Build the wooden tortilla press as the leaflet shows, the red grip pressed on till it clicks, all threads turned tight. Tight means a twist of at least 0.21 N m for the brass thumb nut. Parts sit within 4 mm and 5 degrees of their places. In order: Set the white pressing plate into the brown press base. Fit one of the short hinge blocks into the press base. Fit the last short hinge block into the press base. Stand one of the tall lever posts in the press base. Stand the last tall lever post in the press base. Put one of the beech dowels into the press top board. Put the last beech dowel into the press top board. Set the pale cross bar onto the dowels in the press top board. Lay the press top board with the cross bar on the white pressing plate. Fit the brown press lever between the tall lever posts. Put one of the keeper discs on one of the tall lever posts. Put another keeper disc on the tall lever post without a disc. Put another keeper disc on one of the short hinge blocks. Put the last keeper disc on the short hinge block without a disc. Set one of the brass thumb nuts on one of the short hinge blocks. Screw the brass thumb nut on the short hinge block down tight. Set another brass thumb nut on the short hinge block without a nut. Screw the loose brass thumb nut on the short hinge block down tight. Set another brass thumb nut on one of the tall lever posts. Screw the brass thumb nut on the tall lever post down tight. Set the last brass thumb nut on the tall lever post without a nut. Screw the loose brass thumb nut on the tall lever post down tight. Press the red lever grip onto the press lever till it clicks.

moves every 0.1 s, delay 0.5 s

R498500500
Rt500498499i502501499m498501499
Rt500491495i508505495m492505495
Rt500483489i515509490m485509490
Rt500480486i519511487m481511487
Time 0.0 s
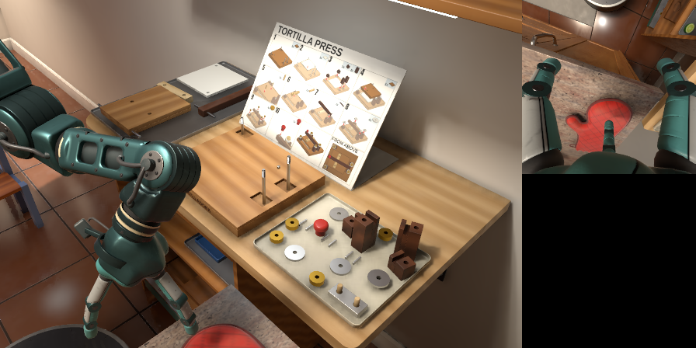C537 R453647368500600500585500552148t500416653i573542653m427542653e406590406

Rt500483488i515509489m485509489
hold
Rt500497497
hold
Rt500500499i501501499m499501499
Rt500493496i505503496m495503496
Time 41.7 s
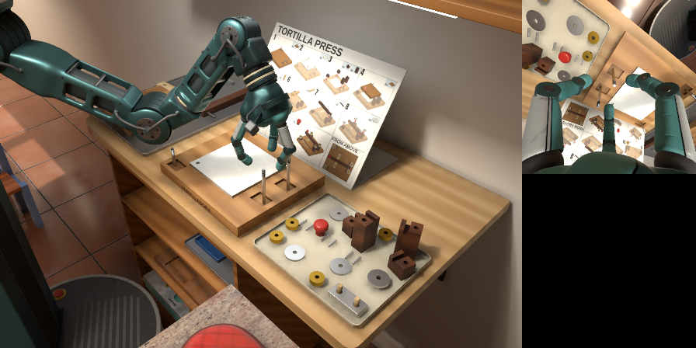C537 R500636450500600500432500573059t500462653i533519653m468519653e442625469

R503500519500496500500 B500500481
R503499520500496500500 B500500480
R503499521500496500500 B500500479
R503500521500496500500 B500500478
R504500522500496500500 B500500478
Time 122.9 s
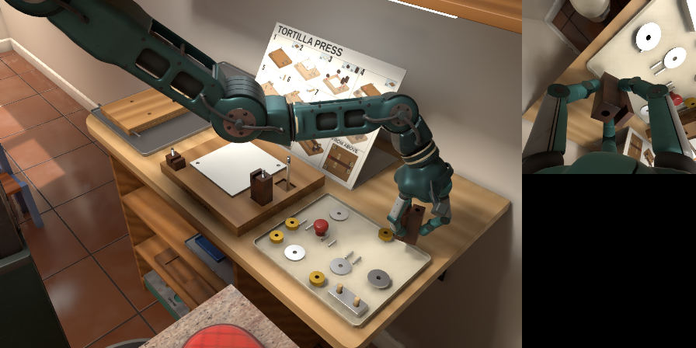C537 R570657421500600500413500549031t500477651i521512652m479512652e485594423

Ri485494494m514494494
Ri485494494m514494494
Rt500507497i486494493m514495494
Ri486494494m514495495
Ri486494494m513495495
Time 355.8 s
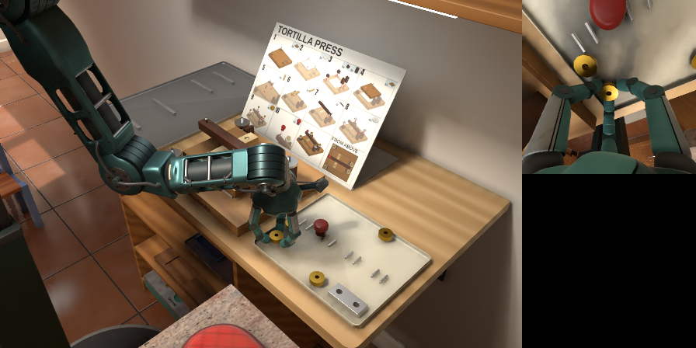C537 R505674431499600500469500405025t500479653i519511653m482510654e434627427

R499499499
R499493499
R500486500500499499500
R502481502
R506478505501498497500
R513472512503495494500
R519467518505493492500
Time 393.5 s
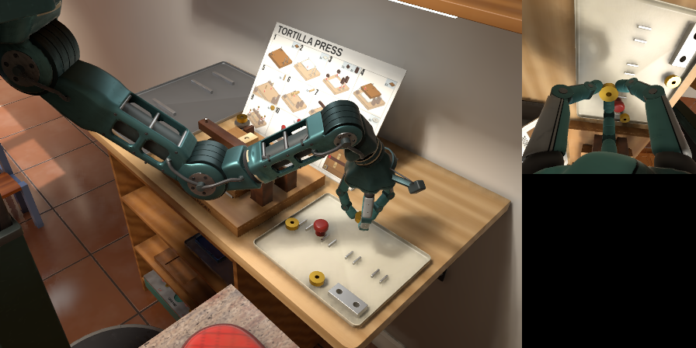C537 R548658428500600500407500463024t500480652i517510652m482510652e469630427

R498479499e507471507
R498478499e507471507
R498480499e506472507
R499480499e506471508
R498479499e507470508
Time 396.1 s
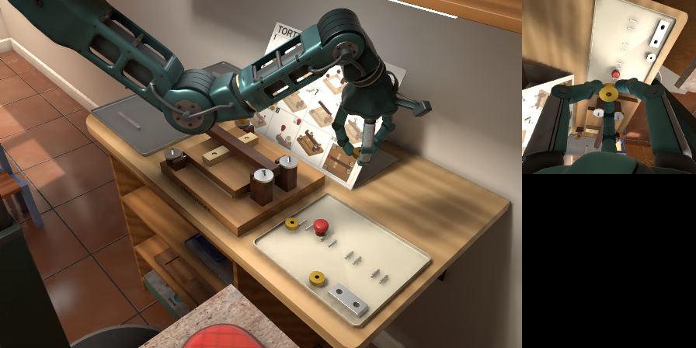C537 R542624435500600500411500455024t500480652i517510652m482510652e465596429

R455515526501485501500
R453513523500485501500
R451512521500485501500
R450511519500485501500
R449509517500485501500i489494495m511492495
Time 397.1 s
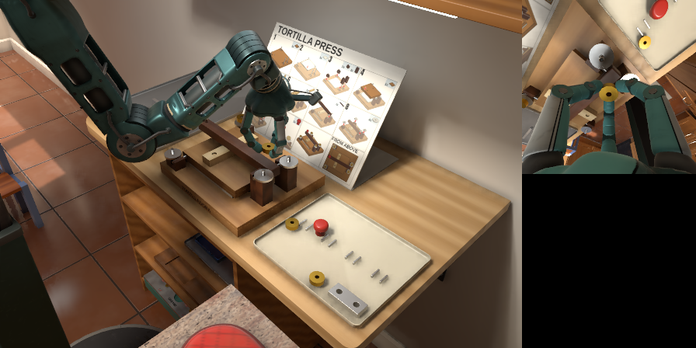C537 R499641465498600498445497416024t500480652i517510652m482510652e432619440

R451508521501467500500m511492494
R450508520502465500500m511492494
R450507518503466500500m511492494
R454507514504469500500m511492494
R461507509503474500500m511492494
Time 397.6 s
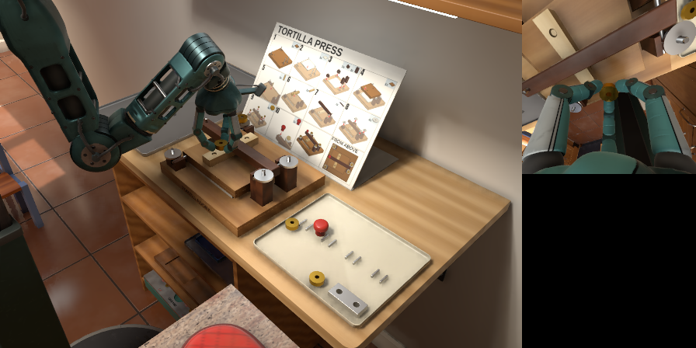C537 R472645475499600497479497402024t500480652i517510652m482510652e414623439

R474509503501482501500m511492494
R486511498499491502500m511492494
R495510497499496502500m511492494
R498507498m511492494
R498503498m511492494
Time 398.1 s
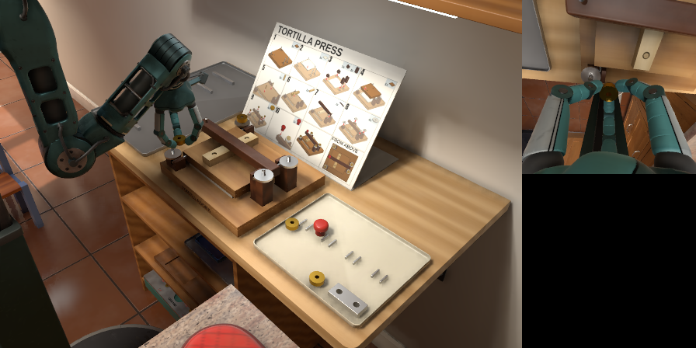C537 R448648485502600500536500407024t500480652i518510652m482510652e401624436

Rm511492494
Rm511492494
Rm511492494
Rm511492494
R500501499m511492494
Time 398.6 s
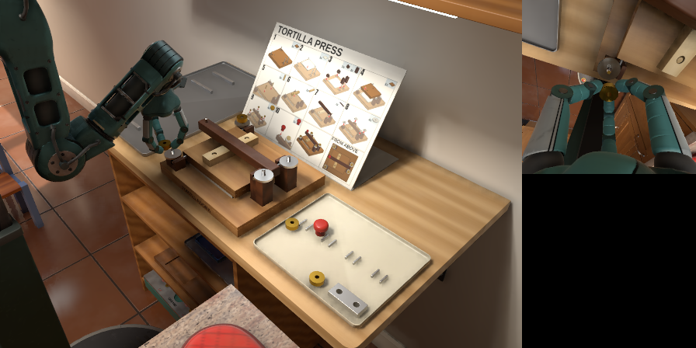C537 R441652486500600500553500415024t500480652i518510652m482510652e398624433

R500502500m511492494
R504504506m511492494
R507506512499500499500m511492494
R507507512498500499500m511492494
R505508508m511492494
R502507503500502500500m511492494
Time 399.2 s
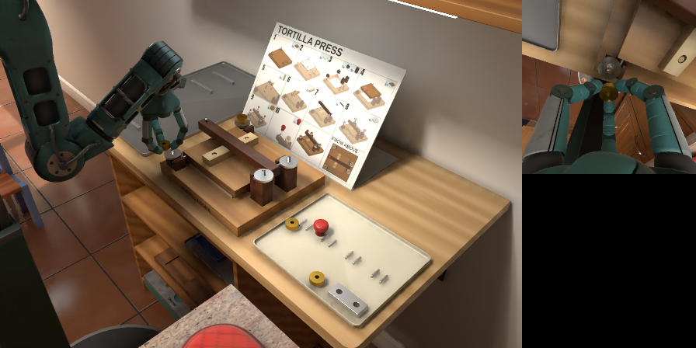C537 R440652486500600500552500415024t500480652i518510652m482510652e398624433

R500506500500505500500m511492494
R499505498501509500500m511492494
R499504498501511500500m511492494
R499503499500512500500m511492494
R499503499500512499500m511492494
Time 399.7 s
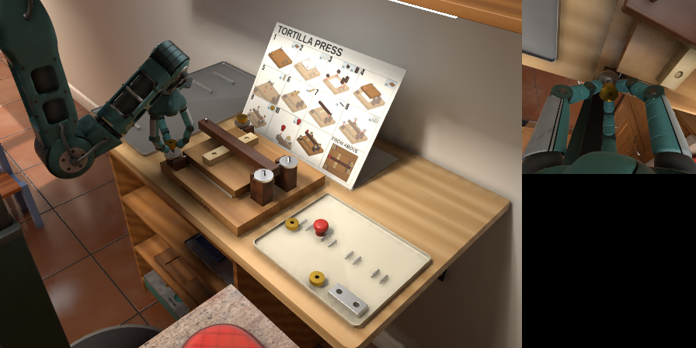C537 R443655490500600498552498415024t500480652i518510652m482510652e402624436

R499503499500511499500m511492494
R499503498500511500500m511492494
R499503498500509500500m511492494
R499502499501507500500m511492494
R499502499500504500500m511492494
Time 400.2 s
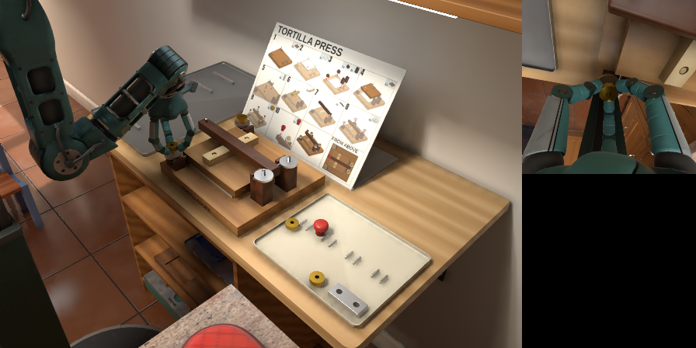C537 R444657491500600498539499408024t500480652i518510652m482510652e399624434

R500502498500502500500m511492494
Rm511492494
Rm511492494
Rm511492494
Rm511492494
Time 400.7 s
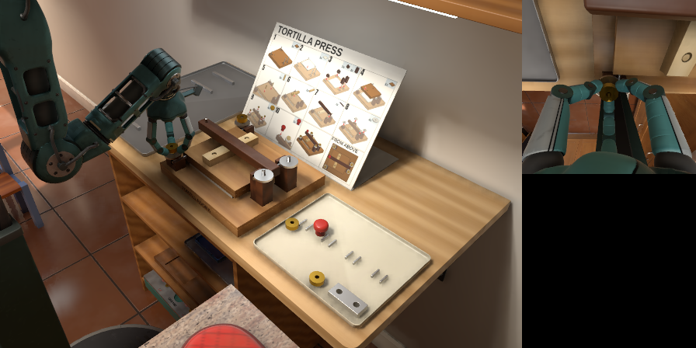C537 R443658491500600499522499403024t500480652i518510652m482510652e397624432

Rt500506497i492495496m508494496
R499502499t500502499i497498499m503498499
Rt500499500i501500500m499500500
Rt500499500i501501500
Rt500498500i501501500m499501500
Rt500499500
R499500499
R499493498
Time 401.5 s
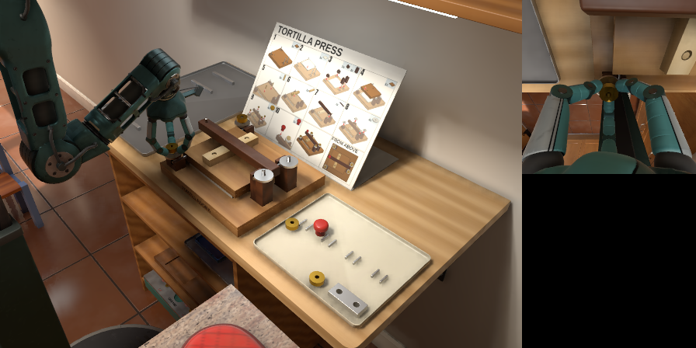C537 R443658491500600499521499402025t500479652i518510652m481511652e397624431

R498487497
R493488493
R488493489501500500500
R486498488i501500500
R489500489501500500500t500499500m499500500
R493501493
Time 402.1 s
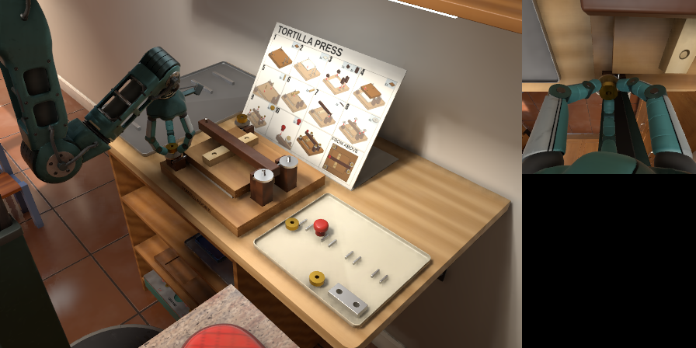C537 R443656491500600499521499402028t500478652i519511652m480511652e397624432

hold
hold
Ri501500500
hold
hold
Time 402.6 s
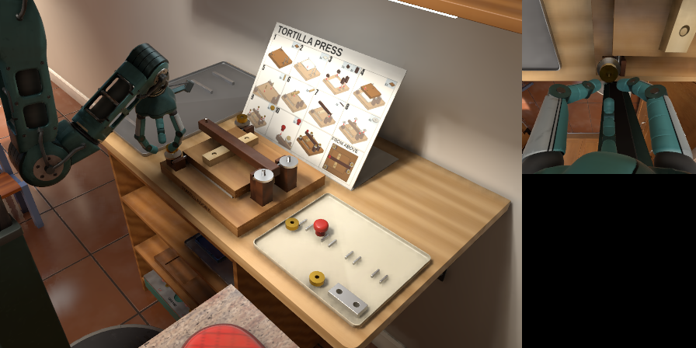C537 R438653486500600500520500402029t500477652i520511652m480512652e392623428

hold
R499502498
hold
hold
R499502499
hold
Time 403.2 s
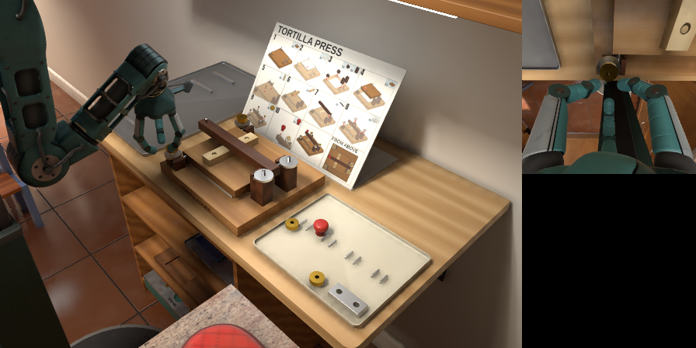C537 R438653486500600500521500402030t500477652i520512652m480512652e392623428

Rt500510502i492496501m508496501
hold
Rt500512500i492496501m508496501
Rt500508499i491495499m509495499
hold
hold
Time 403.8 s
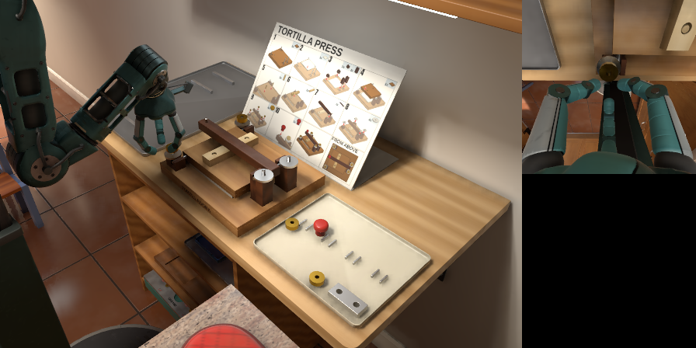C537 R438653486500600500521500402030t500477652i520512652m480512652e392623428

hold
hold
hold
hold
R495503502
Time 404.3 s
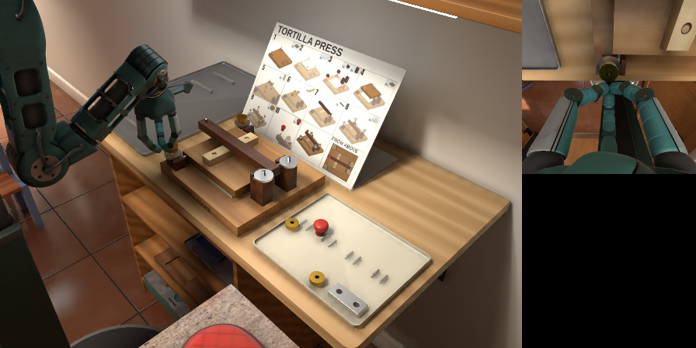C537 R438653486500600500521500402002t500491653i509505653m492505653e392623428

R492505506
R492507512
R495507517
R504505518
R512502516
R517502511
R517502506
R517502501
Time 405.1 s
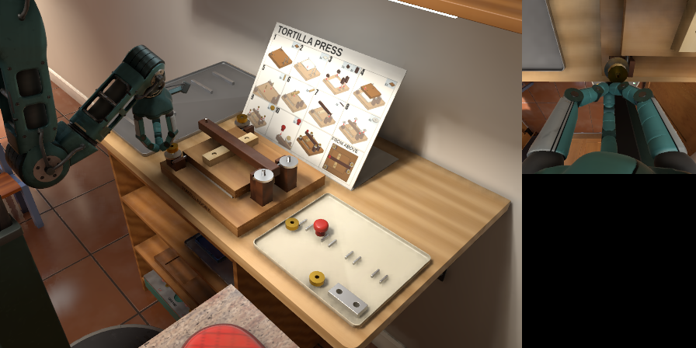C537 R436655490500600499521500402001t500491653i507504652m492505653e392623427

R516501498
R516501495500500499500
R516501491i499500500
R514501484m499501500
R509502480m498501501
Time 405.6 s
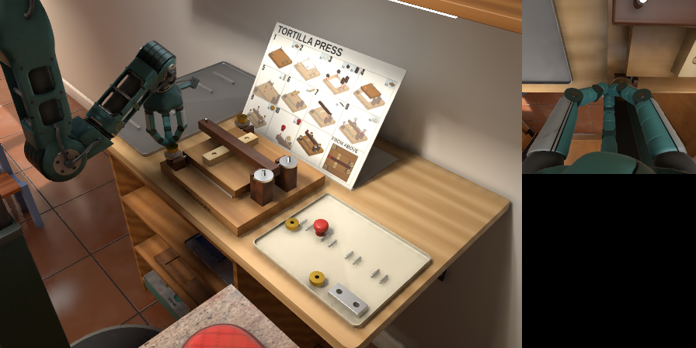C537 R442656497500600500521500402001t500490653i505503651m491505653e399624433

R502502480i498499499
R496502482
R492502483m499501501
R491502484
R489502485
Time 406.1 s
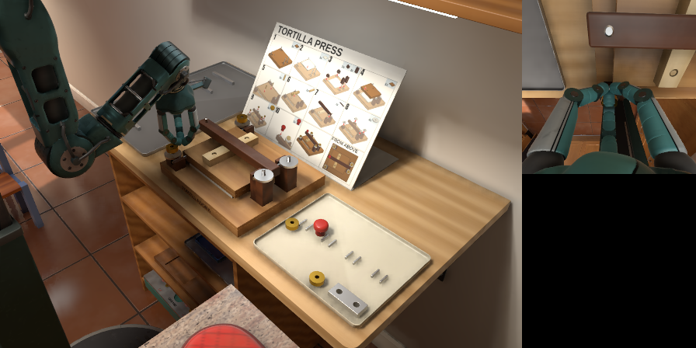C537 R449656494500600500521500402000t500491653i508505653m495503651e402624436

R484503486t500502499
R477503490t500503498
R475501497
R478501505t500498500
R484503510t500496502
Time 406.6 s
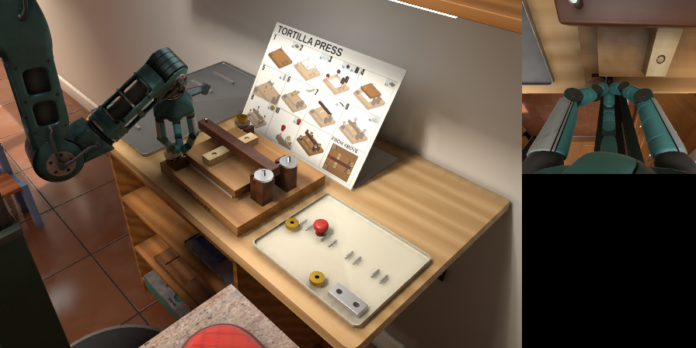C537 R449656487502600501520500402002t500490653i508505653m493504653e397624432

R489504512
R493503512t500498501
R495501514
R498501517
R504501518
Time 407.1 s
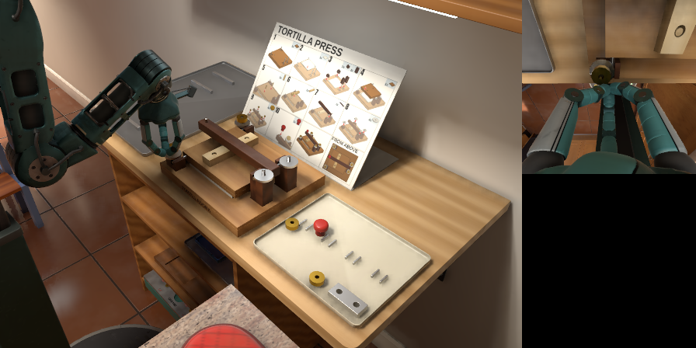C537 R440655485501600500520500402000t500493651i508505653m492505653e392623429

R510502515
R514503510
R516502505i502501501
R516501501i502501501
R515501498
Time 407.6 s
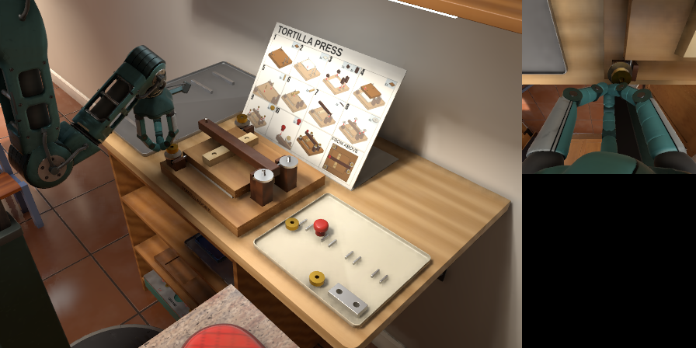C537 R436656492500600500521500402001t500490653i505503651m492505653e394623428

R516502495
R517502491m501500500
R514501485
R508502480i498499499m498501501
R501502480
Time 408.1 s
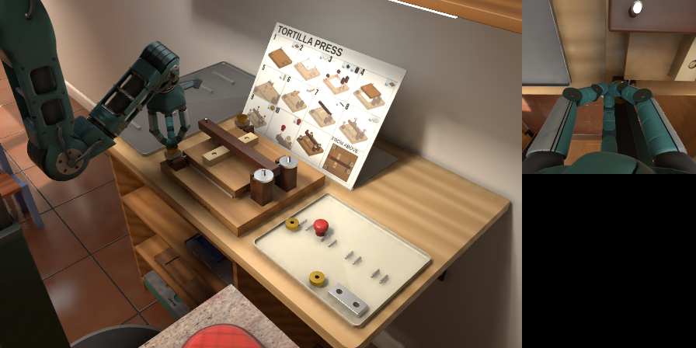C537 R443656497500600500521500402002t500490653i507504652m492505653e399624433

R496502482
R492502483m499501501
R491502483
R489502485
R484503486
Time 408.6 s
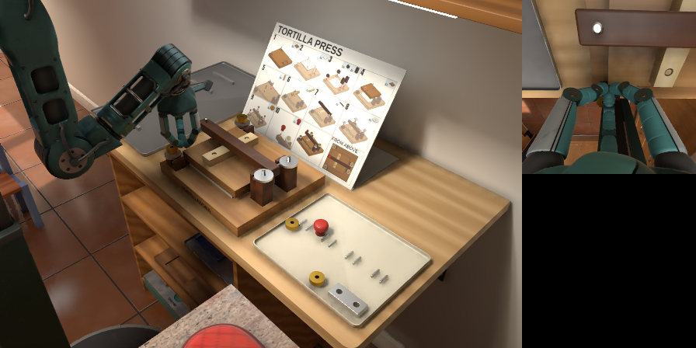C537 R450656492500600501521500402001t500490653i508505653m495503652e401624435

R477503489
R472503494
R475501504
R482502510
R488504513t500498501
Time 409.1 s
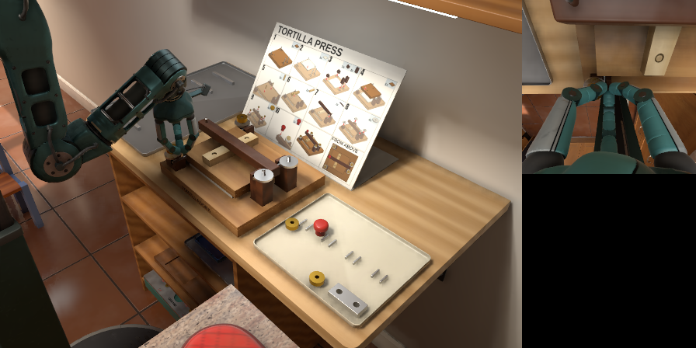C537 R449656487502600501520501402003t500488654i508505653m493504653e396624432

R492503514
R495502514
R499502517
R505502517
R510502516
